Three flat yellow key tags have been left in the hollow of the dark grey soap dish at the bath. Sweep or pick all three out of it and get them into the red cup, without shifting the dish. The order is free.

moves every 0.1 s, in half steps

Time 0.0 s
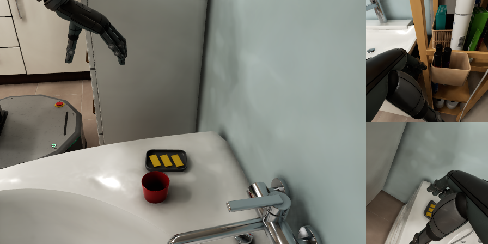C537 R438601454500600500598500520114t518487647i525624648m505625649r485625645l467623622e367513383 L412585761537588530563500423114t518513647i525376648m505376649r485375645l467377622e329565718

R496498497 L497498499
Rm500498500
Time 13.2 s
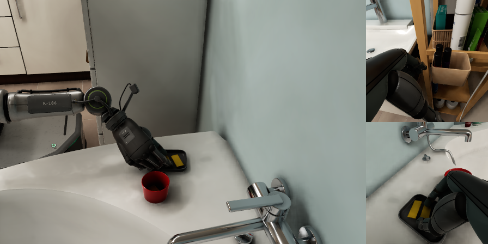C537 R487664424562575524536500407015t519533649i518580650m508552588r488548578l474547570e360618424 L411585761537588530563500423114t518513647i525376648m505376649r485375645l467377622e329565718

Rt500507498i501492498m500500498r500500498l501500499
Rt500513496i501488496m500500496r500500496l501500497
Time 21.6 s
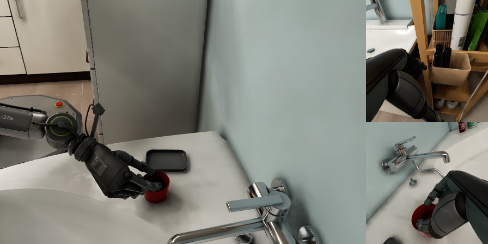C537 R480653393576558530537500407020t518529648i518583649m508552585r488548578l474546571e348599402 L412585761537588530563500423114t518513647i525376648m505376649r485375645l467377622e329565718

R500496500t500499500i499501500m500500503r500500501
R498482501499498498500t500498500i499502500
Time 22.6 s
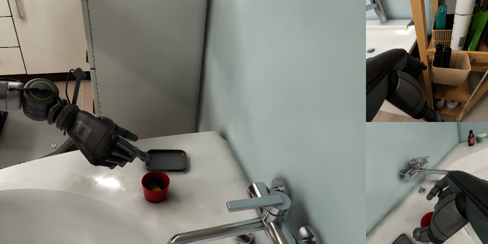C537 R472632398573560533546492411047t518511648i518601650m508552588r488548579l474547571e341578389 L412585761537588530563500423114t518513647i525376648m505376649r485375645l467377622e329565718

R466458522491488505500t500489500i500511500
R480476513t500489500i500511500
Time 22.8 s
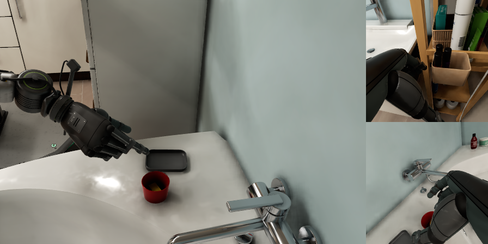C537 R468627401570563533550490414060t518502648i518610650m508552588r488548579l474547571e339572386 L412585761537588530563500423114t518513647i525376648m505376649r485375645l467377622e329565718

R492488506t500489500i500510500
Rt500489500i500510499
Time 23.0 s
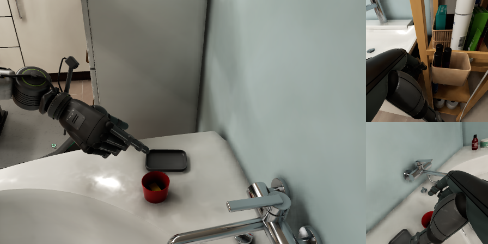C537 R468627401570563534550490414072t518495648i518618650m508552588r488548579l474547571e339570385 L412585761537588530563500423114t518513647i525376648m505376649r485375645l467377622e329565718

Rt500491499i500508498
Rt500494499
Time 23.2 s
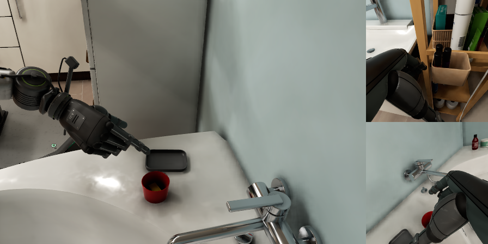C537 R468627401570563534551490414078t518490648i518621649m508552588r488548579l474547571e339569385 L412585761537588530563500423114t518513647i525376648m505376649r485375645l467377622e329565718

R497498499
hold
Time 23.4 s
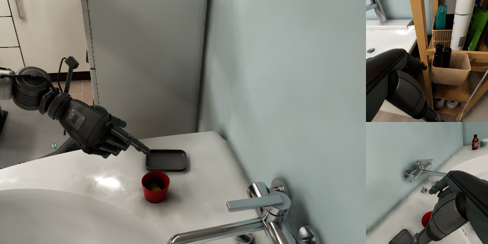C537 R468627401570563534551490414081t518487647i518621649m508552588r488548579l474547571e339569385 L412585761537588530563500423114t518513647i525376648m505376649r485375645l467377622e329565718

hold
hold
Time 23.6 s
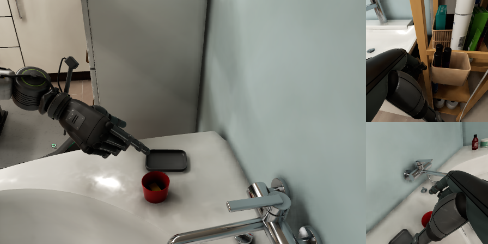C537 R468627401570563534551490414081t518487647i518621649m508552588r488548579l474547571e339569385 L412585761537588530563500423114t518513647i525376648m505376649r485375645l467377622e329565718

hold
hold
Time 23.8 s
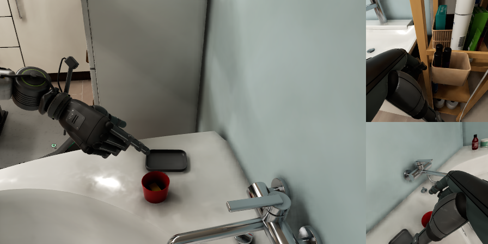C537 R468627401570563534551490414081t518487647i518621649m508552588r488548579l474547571e339569385 L412585761537588530563500423114t518513647i525376648m505376649r485375645l467377622e329565718

hold
hold
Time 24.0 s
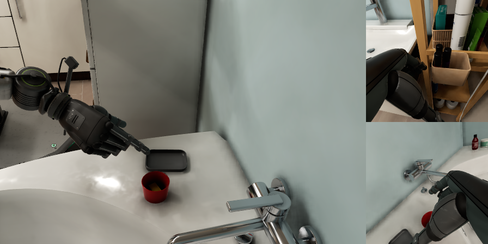C537 R468627401570563534551490414081t518487647i518621649m508552588r488548579l474547571e339569385 L412585761537588530563500423114t518513647i525376648m505376649r485375645l467377622e329565718

hold
hold
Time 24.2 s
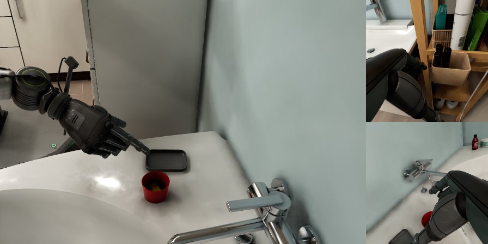C537 R468627401570563534551490414081t518487647i518621649m508552588r488548579l474547571e339569385 L412585761537588530563500423114t518513647i525376648m505376649r485375645l467377622e329565718

hold
hold
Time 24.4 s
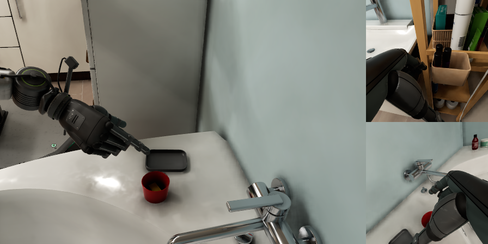C537 R468627401570563534551490414081t518487647i518621649m508552588r488548579l474547571e339569385 L412585761537588530563500423114t518513647i525376648m505376649r485375645l467377622e329565718

hold
hold
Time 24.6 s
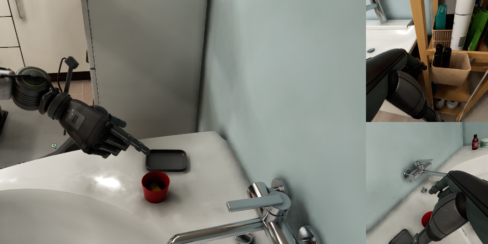C537 R468627401570563534551490414081t518487647i518621649m508552588r488548579l474547571e339569385 L412585761537588530563500423114t518513647i525376648m505376649r485375645l467377622e329565718

done
